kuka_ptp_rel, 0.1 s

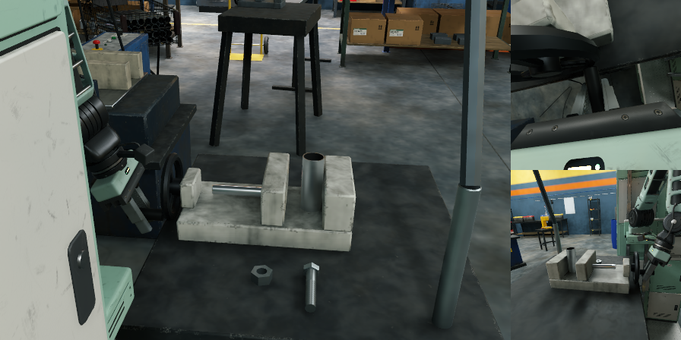R joints -24 31 -13 133 -52 24 154, 592 -133 11, 11 -41 -91, -99 0 -12, 22. Torso joints 729. Camera -233 -413 525, 90 9 -43, 10 -99 1

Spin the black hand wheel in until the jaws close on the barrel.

PTP_REL {A1 0.12, A2 0.57, A3 0.08, A4 -0.44, A5 -0.14, A6 -0.13, A7 0.17}
GRIP(17.6)
